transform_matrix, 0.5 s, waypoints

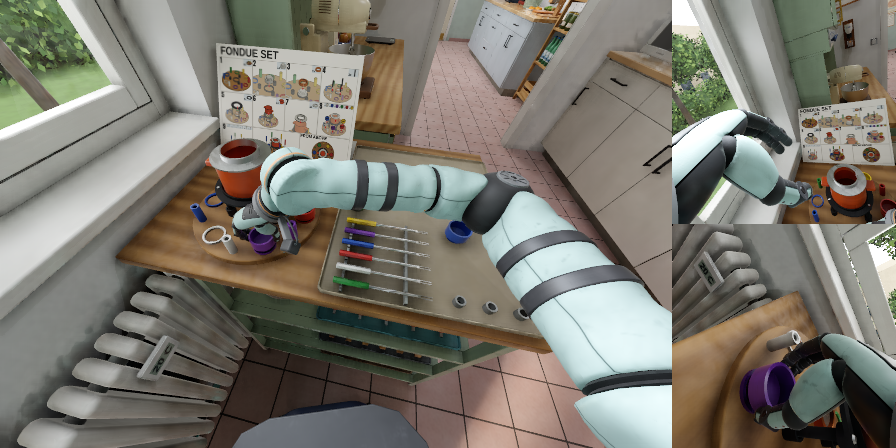R 493 105 50, 22 -5 -97, 20 98 -1, 44, tips 13 10 104, 18 67 105, 3 66 105. L 396 226 486, 36 -42 -83, -92 -33 -23, 45, tips 12 -10 104, 20 -67 105, 6 -68 105. Base. Head -6 36. Camera 199 -8 424, 64 -9 -76, -11 -99 3
right matrix: -0.955 0.198 0.223 0.493 0.190 0.980 -0.053 0.105 -0.229 -0.008 -0.973 0.050; gripper: 0.044; thumb: 0.013 0.010 0.104; index: 0.018 0.067 0.105; middle: 0.003 0.066 0.105
left matrix: 0.177 -0.917 0.358 0.396 -0.847 -0.327 -0.418 0.226 0.501 -0.229 -0.835 0.486; gripper: 0.045; thumb: 0.012 -0.010 0.104; index: 0.020 -0.067 0.105; middle: 0.006 -0.068 0.105
base: 0.000 0.000 0.000
head: -0.111 0.634

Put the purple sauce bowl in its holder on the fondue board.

right matrix: -0.954 0.197 0.224 0.493 0.190 0.980 -0.053 0.105 -0.230 -0.008 -0.973 0.047; gripper: 0.030; thumb: 0.012 0.014 0.104; index: 0.018 0.063 0.105; middle: 0.003 0.064 0.105
left matrix: 0.177 -0.917 0.358 0.396 -0.848 -0.327 -0.417 0.226 0.500 -0.230 -0.835 0.486
